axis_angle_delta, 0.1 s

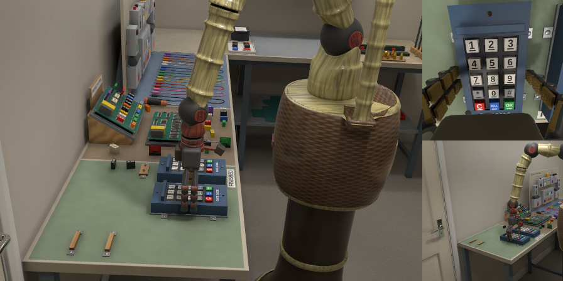R 441 297 31, 0 0 -100, 10 -99 0, 121. Base. Camera 284 1449 797, 8 -89 -44, -99 -11 5

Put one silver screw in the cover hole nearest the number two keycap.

position: -0.1 0.0 1.1
base: 0.0 0.0 0.0
